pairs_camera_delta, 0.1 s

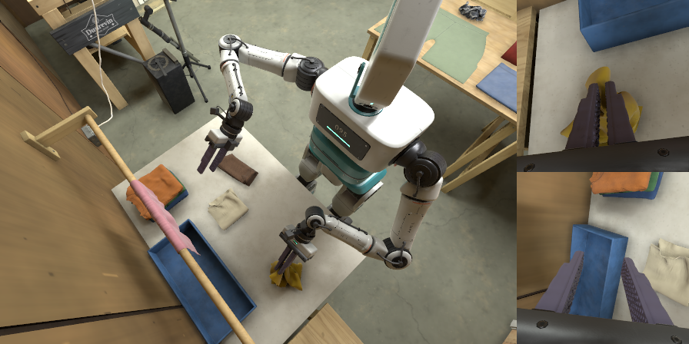R -188 -13 965, -52 72 46, 56 -12 82, 50. L 79 359 978, -41 81 42, -63 -59 50, 9. Base. Camera 1152, -4 -42 -91

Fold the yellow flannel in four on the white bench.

R: position x=+0 y=+0 z=+0 rotation rx=-0.1 ry=-0.1 rz=+0.0 | L: position x=-10 y=-5 z=+18 rotation rx=-1.4 ry=+1.4 rz=-0.6 grip=-4 | base forward=+0 left=+0 turn_left=+0.0
